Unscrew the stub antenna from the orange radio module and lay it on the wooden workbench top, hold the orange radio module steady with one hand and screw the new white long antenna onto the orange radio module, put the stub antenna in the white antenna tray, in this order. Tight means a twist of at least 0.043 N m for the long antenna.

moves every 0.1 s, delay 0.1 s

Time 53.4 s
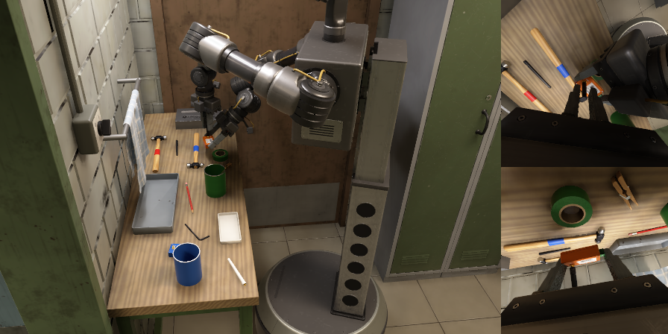C534 R461723625429568482525500403069e517680704 L461711630500600500577500436017e467610575

hold
hold
hold
hold
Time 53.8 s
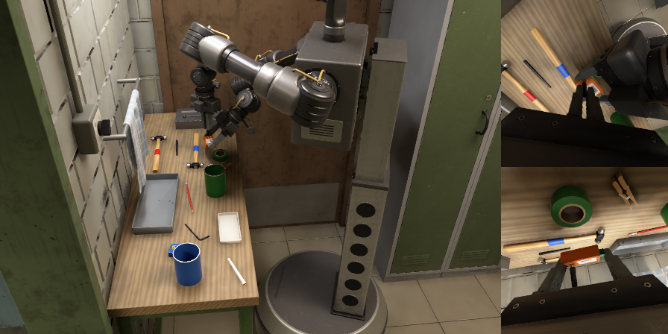C534 R461723625429568482525500403069e517680704 L461711630500600500577500437007e467611576

hold
L500500499500492500500
L500500499500478500500
L500500499500462500500
L500500500500451500500
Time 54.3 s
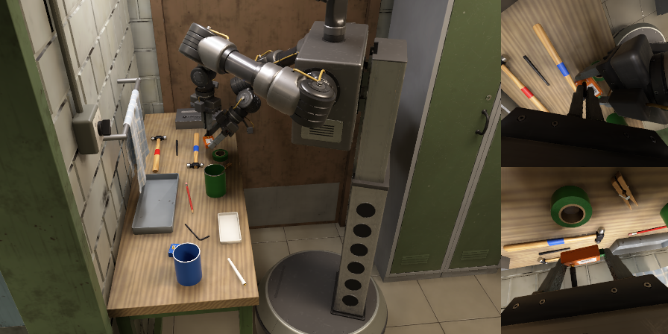C534 R461723625429568482525500403069e517680704 L461711630500600500588500453007e465613575

L500500500500446499500
L500500500500443499500
L501500499500442499500
L501499499500443500500
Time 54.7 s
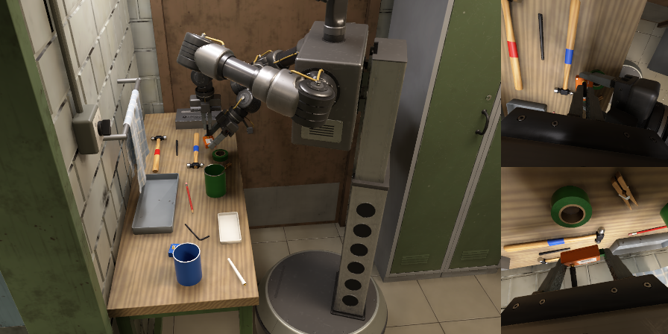C534 R461723625429568482525500403069e517680704 L461711630500600501599500516007e463617573

L501499499500443499500e498508499
L501500499500443499500e499503499
L501500500500443499500e501498501
L501500500499443499500e502499503
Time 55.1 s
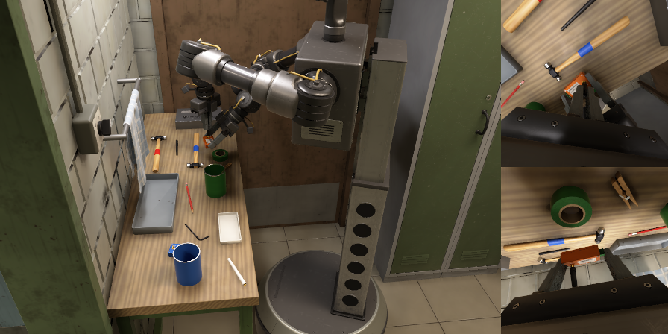C534 R461723625429568482525500403069e517680704 L461711630500600501559499581007e462621572

L501499500499443499500e500500500
L501499500500443499500e500499500
L501500499500443499500
L501500499500442499500e500501500
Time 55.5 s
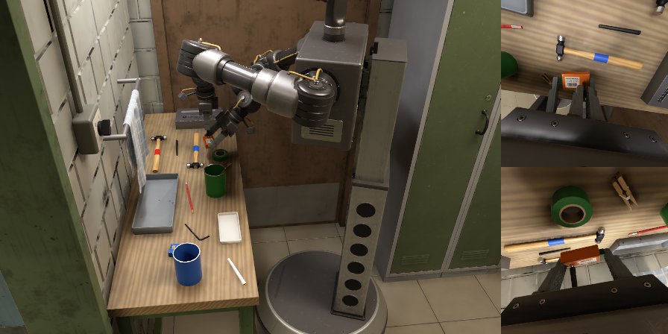C534 R461723625429568482525500403069e517680704 L461711630499600500485499599007e462621573

L501500500500443499500e500500500
L501499500500443499500e501498501
L501500500500443499500e500500500
L501500500500442499500e500501500
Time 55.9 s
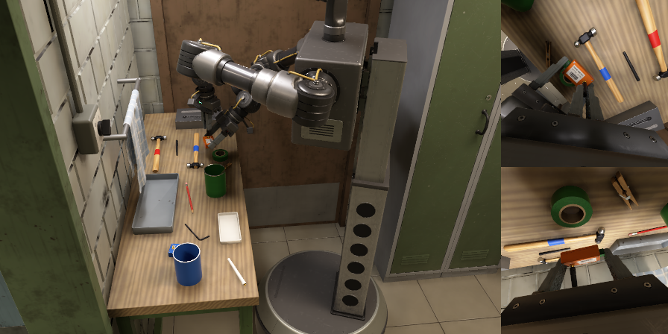C534 R461723625429568482525500403069e517680704 L461711630499600500414499551007e462621573

L501500500501442499500e499498498
L501500500501443499500e500500500
L501499500500443499500e501498501
L500500500500443499500
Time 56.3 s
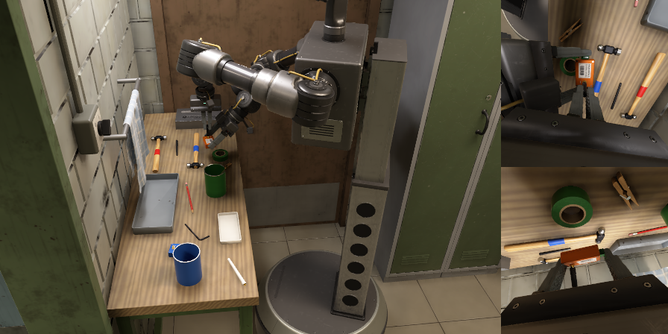C534 R461723625429568482525500403069e517680704 L461711630500600500403500475007e463621573

L500500500501447499500e498507498
L500500500501453499500e499502499
L500500499500466500500
L501500500500483500500
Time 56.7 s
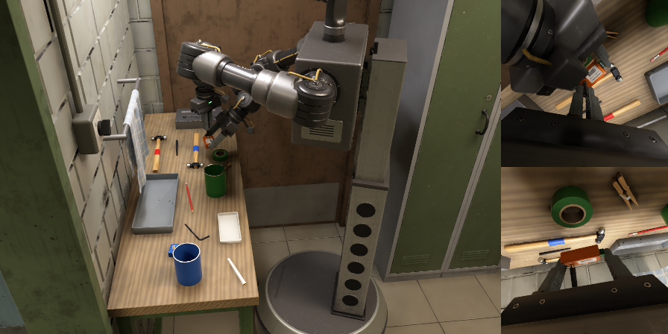C534 R461723625429568482525500403069e517680704 L461711630500600500437500422007e462622572

L501500500
hold
hold
L500500500500500500514
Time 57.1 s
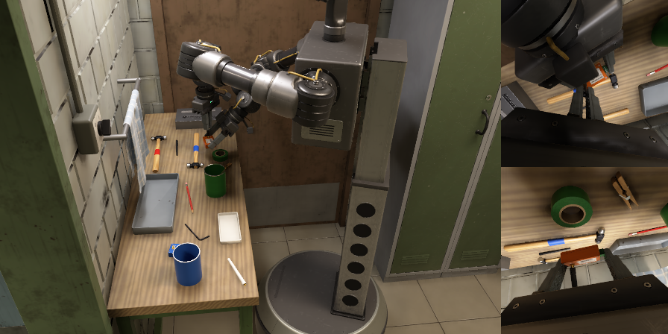C534 R461723625429568482525500403069e517680704 L461711630500600500449500414007e462622573

L500500500500500500510
hold
hold
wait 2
L500500500500508500500
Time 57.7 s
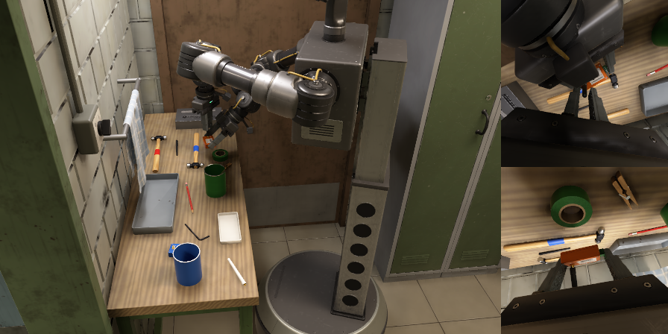C534 R461723625429568482525500403069e517680704 L461711630500600500449500414017e462622573

L500500500500523500500
L500499500500538500500e502487500
L501499499500549500500
L500499500500554500500
